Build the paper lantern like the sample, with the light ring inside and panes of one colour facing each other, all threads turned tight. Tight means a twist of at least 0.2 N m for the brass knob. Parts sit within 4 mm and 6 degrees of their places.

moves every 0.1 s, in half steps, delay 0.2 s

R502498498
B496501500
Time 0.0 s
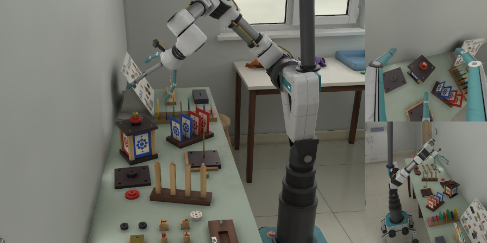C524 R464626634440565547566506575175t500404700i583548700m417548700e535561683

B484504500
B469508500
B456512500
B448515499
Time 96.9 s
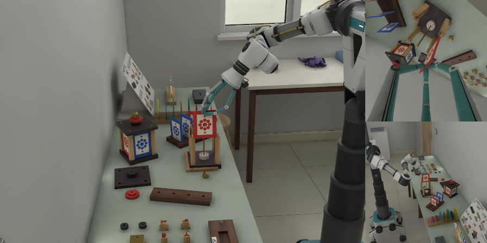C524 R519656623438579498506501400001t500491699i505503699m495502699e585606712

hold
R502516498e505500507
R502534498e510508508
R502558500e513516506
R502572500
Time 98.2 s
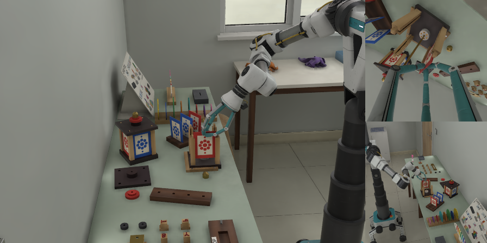C524 R519680623439579498506501400001t500491699i505503699m495502699e590615711

hold
R502506500
hold
Rt500510496i497494498m505493496
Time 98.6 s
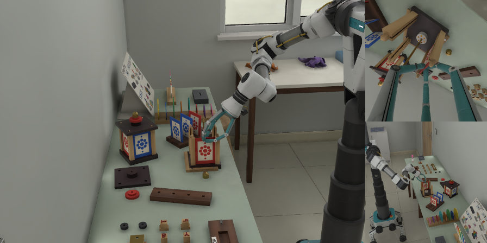C524 R519685623439579498506501400001t500491699i505503699m495502699e591618710

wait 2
R502500498t500507498i497495499m504494498
Rt500502500i499498500m501498500
Rt500499500i501500500m499500500
Rt500499500i501501500m499501500
Rt500499500i502501500m498501500
Rt500498500i503501500m498501500
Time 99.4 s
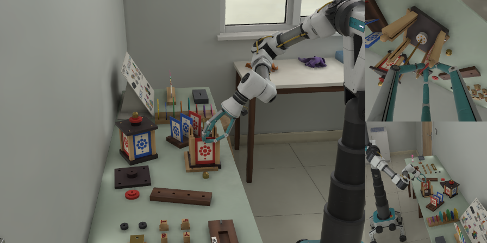C524 R519685623438579497506501400002t500490699i505503699m494503699e591618710

Rt500494500i507503500m494503500
Rt500492500i508504500m492505500
Rt500495500i506504500
Ri504502500
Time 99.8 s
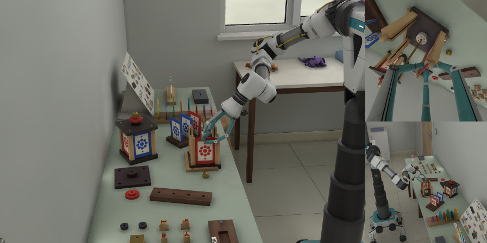C524 R519685623438579498506501400010t500486699i509505699m491505699e591618710

hold
hold
R512484500i500501500
R524466499
R539440501500502500500
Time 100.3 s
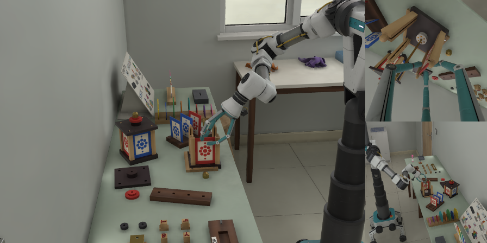C524 R519685623438579497506501400023t500481699i516509699m484509699e591618710

R547418503500508500500e496476513
R541396510502520500500e482472503
R527384521502534500500e472472491
R503388538504542499500
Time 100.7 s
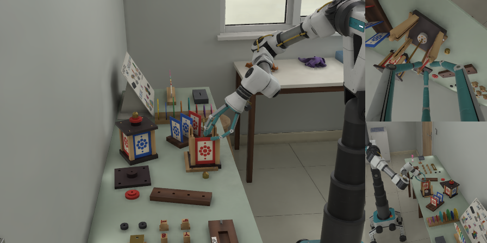C524 R523678623438579498505501400024t500481699i516509699m484509699e591616712

R480404555504548499500
R459428571504550497500
R442452581502550498500
R428474590502550500500
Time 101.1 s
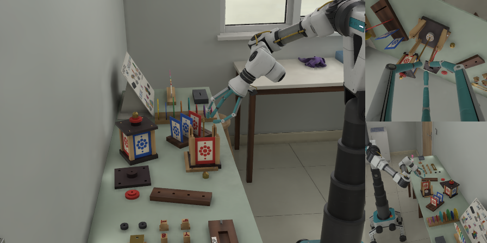C524 R525662629439579511485502401024t500481699i516509699m484509699e587612710

R421494595502552500500
R415514598502552500500e494488499
R413530599502550500500
R413546597502548500500
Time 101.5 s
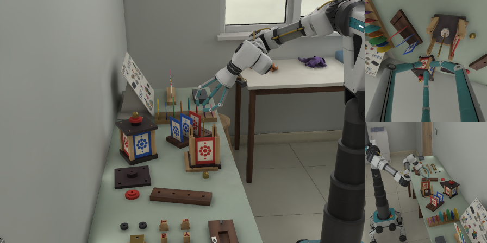C524 R515656644445579527459503409024t500481699i516509699m484509699e585609709

R414560592502546500500
R423570584502542500500
R433574574502538500500
R450572559502532500500
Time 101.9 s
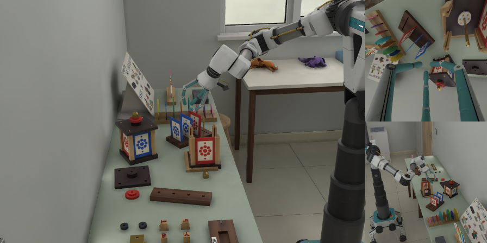C524 R503662658454580539439504421024t500481699i516509699m484509699e583609707

R464564546500526500500
R477552529500518500500
R486536521
R494520509500506502500
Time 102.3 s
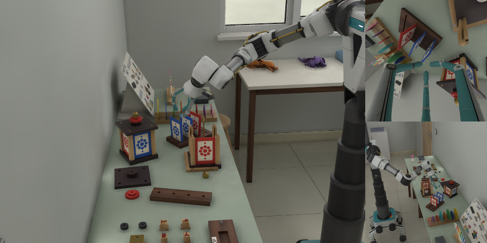C524 R494673671464580549424506435024t500481699i516509699m484509699e581613702

hold
hold
R502498500500500500500
hold
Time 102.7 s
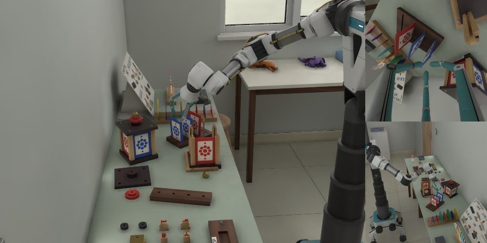C524 R491679674467580551420505440024t500481699i516509699m484509699e581614700

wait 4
R502496498
hold
hold
R499506504
R494516511
R489526518
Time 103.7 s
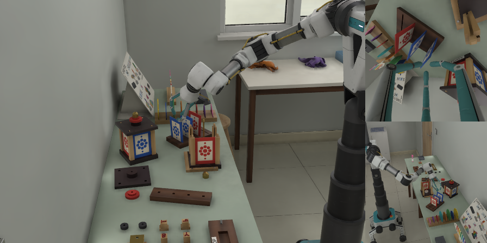C524 R491680675467580551420505440024t500481699i516509699m484509699e581614700

R488532521
R488532521e500502500
R489530518
R491522516
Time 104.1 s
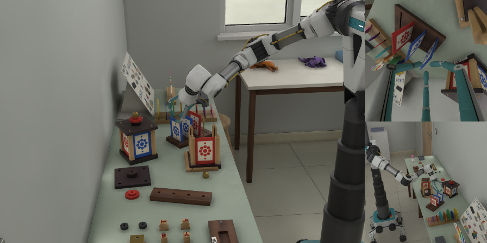C524 R489684677468580551420505440024t500481699i516509699m484509699e581615700

R494518511
hold
hold
hold
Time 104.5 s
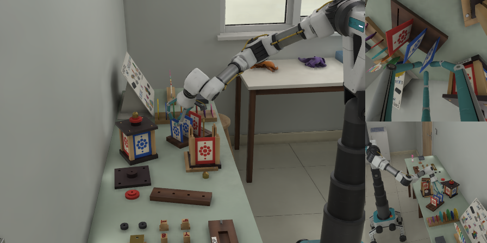C524 R488688680468580551420505440024t500481699i516509699m484509699e581615700

hold
Rt500503500i499499500m502499500
Rt500505500i497498500m504498500
Rt500505500
Rt500505500i497498500m504498500
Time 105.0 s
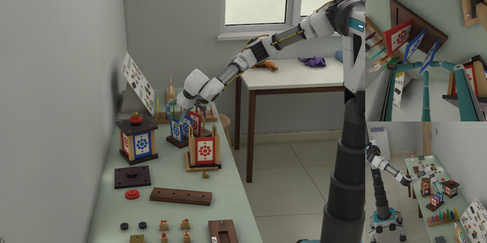C524 R487688680467580551420505440021t500483699i515509699m485508699e581616700

Rt500505500i497498500m504498500
Rt500505500i497498500m504498500
Rt500505500i497498500m504498500
Rt500505500i497498500m504497500
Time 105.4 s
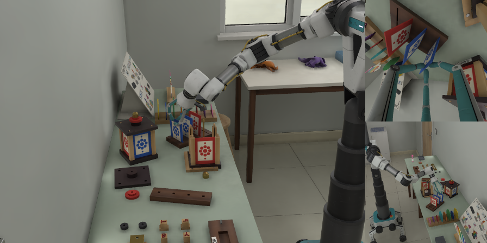C524 R487688680467580551420505440009t500490699i511506699m491506699e581616700

Rt500499500i496498500m504497500
Ri501500500m504496499
Rt500503499i500499500m501498499
Rt500508498i495497498m505496497
Rt500512496i489494496m510493495
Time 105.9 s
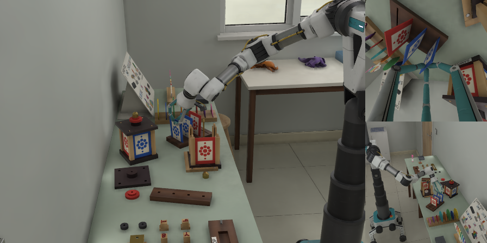C524 R487688680467580551420505440004t500490700i508505699m494504700e581616700

hold
Ri493494497
Rm509492496
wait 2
R502482498
